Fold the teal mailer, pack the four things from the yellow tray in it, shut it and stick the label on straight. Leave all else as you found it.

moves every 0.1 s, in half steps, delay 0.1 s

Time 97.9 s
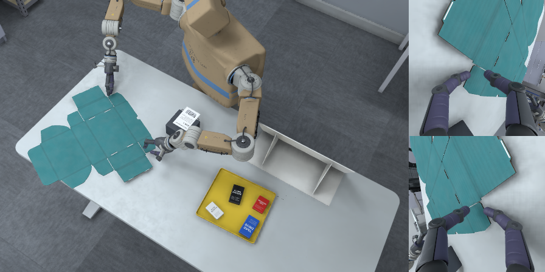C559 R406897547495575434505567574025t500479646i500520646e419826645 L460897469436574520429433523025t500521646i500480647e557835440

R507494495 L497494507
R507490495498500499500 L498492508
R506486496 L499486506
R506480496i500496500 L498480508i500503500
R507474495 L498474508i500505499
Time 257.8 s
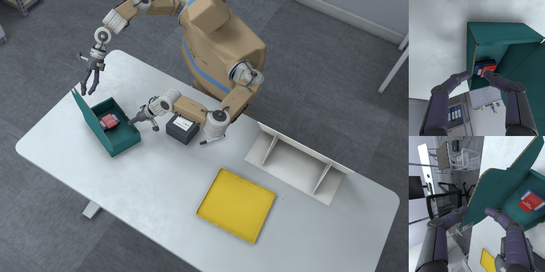C559 R400829495470570435528572564030t500476647i500523646e446794588 L443876492445581521435474429025t500521646i500480646e531820457

R486502491498502499500 L500512500
R479504479 L499526502
R483510476497500501500e526542450 L499534502
R490518484t500506499i500495500e503530479 L499536502t500495500i500504500
R492530498e487518498 L498530504
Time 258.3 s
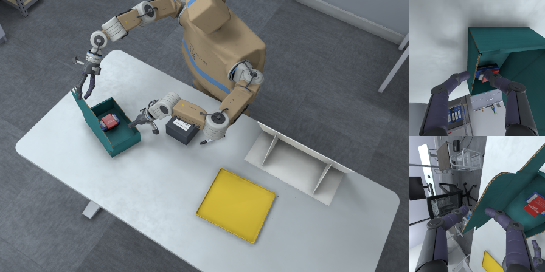C559 R395832489470569434529572563028t500477646i500522646e451801580 L442883492445581521435474429023t500520646i500480646e531824457

R498532504t500506499e481512507 L500526504t500495500i500504500
R502520505t500505500i500495500 L501512503t500495500i500504500
Rt500504499i500494498 L501504503t500495500i500504500
Rt500513495i500481493 Lt500495500i500504500
Rt500521490i500470485 Lt500495500i500504500
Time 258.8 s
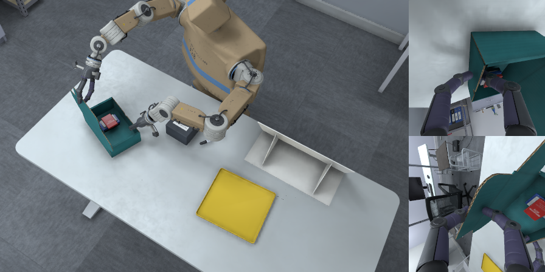C559 R395837489470569434529572563017t500483646i500517646e448802581 L442887492445581521435474429009t500512646i500486646e530826457

Rt500522489i500467482 Lt500495500i500504500
Rt500520491i500469483 Lt500497500i500504500
Lt500500499i500504500
R499504506 Lt500501499i500504500
R509512513492500503500 Li500505500
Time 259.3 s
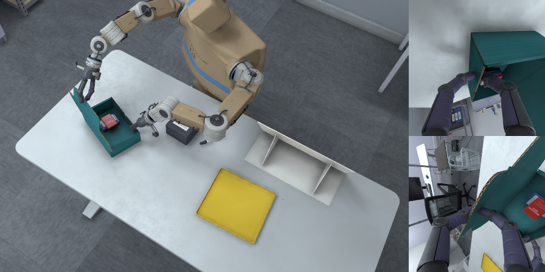C559 R395837489470570435529572563004t500490643i500511644e448802581 L442887492445581521435474429003t500510646i500491647e530826457

R523506522485500508500 Li500503500
R529496527479498512500t500519490i500477487e410512594 Lt500490496i500512494
R526500524473498514500e422534583 Lt500481491i500524486
R521504517468498516500 Lt500475486i500531478
R514510511466498515500
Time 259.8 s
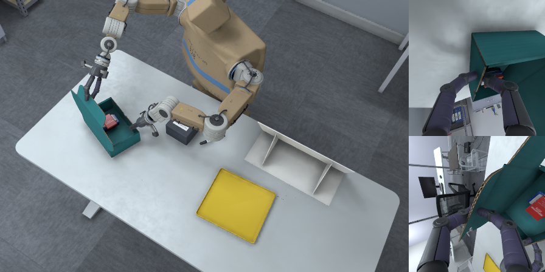C559 R401839494464553423522585548002t500489644i500508643e429805603 L442887492445581521435474429000t500509646i500495645e530827457

R508516506466500515500 Li500531479
R505522504466500515500 Li500530480
R502526501466498515500
R500532500468498516500
R496540498469500514500i500481489
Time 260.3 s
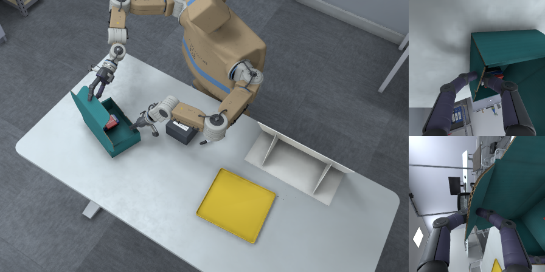C559 R401843494460523412510597521000t500489644i500504642e420820612 L442887493445581521435474429000t500508645i500495645e530827457

R494548495472500513500
R492548494480500510500t500519489i500484491
R495532497488500506500
R501510503499500502500i500483490
R509486509512500494500t500518491i500482489
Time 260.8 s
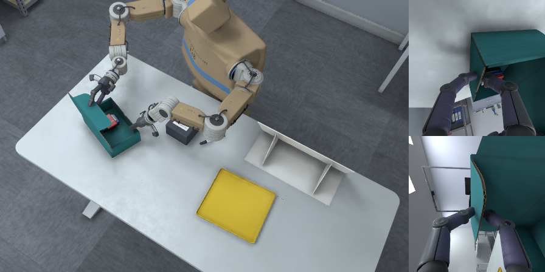C559 R400850493458507409503600506000t500491643i500505643e419831612 L442887493445581521435474429000t500508645i500495645e530827457

R515468514522500491500
R519462516528498489500
R517462515528500487500t500511495i500487493 Lt500484492i500521488
R512468512528500487500t500502499i500496499 Lt500496499i500505498
R507474508522500491500t500498499i500501500 L502494501t500502500i500499500
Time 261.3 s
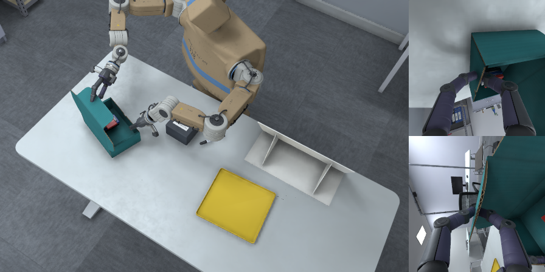C559 R404843496461531414513595528000t500491644i500505643e421817612 L442887492445581521435474429000t500509646i500494645e530826457

R505484504512500494500t500497499i500503500 Lt500504500i500497500
Rt500494500i500509501 Lt500507500i500493500
Rt500488502i500515502 Lt500512500i500486500
Rt500488503i500514503 Lt500509500i500488501
Rt500494502i500509502 Lt500505500i500492501
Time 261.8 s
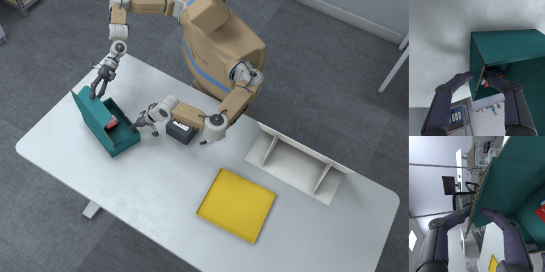C559 R404842496462537415516593533023t500479645i500518645e422814611 L442887492445581521435474429022t500521646i500482646e530826457

hold
Ri500502501
hold
Rt500499500 L504498502
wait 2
R508488515t500497500i500503500 L502472501t500502500i500497500
